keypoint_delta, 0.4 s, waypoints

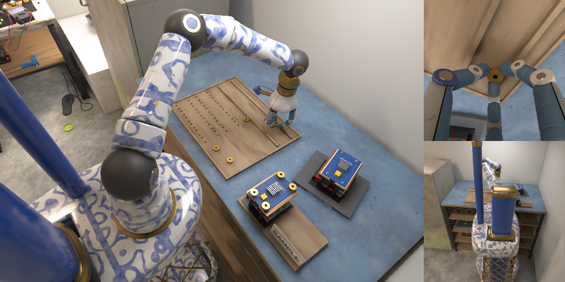R 239 699 626, 0 100 0, 84 0 54, 17, tips 0 -16 146, 15 8 147, -15 8 147. Base. Camera 1597, 1 79 61, 100 -2 0

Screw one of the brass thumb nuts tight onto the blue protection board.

R500490500512500508488500492t500504498i493498497m508495496 B500500500
